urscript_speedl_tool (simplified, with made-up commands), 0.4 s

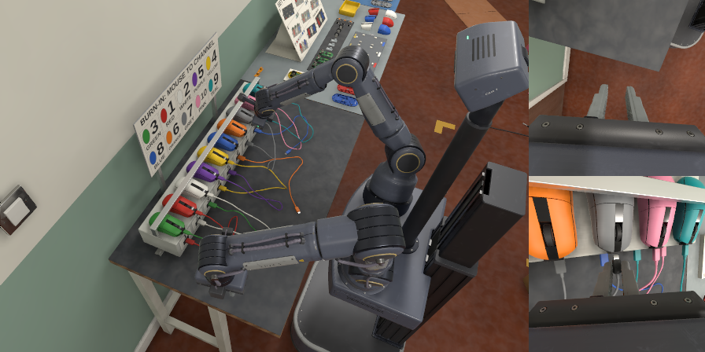R 5 1082 1112, -9 87 49, 35 -43 83, 13. L -77 950 378, 2 100 9, 97 0 -23, 26. Base. Camera 1187, 2 79 61, 100 -2 0

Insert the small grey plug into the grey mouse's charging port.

right: speedl(in_tool([0.025, 0.000, 0.006, 0.00, 0.00, 0.00]), a=5)
right: rq_move(255)
left: speedl(in_tool([0.000, 0.001, 0.000, 0.00, 0.00, 0.00]), a=5)
left: rq_move(195)
set_base([0.000, 0.000, 0.000])
